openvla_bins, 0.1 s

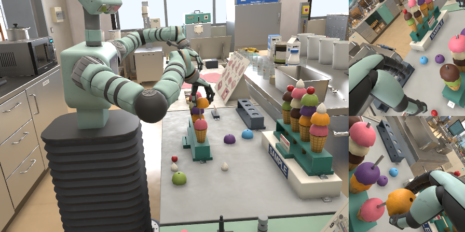R 107 -52 1140, 6 93 35, 85 -23 47, 45, tips 12 10 104, 17 68 105, 4 68 105. L 86 -228 1448, -2 98 17, -92 -9 39, 59, tips 13 -4 105, 18 -74 105, 4 -75 106. Base. Camera 1398, -6 -93 -35

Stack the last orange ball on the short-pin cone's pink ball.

126 128 131 128 128 128 97 128 128 128 128 128 128 128 128 128 128 128 128 128 128 128 185 128 128 128 128 128 128 128 128 128 128 128 128
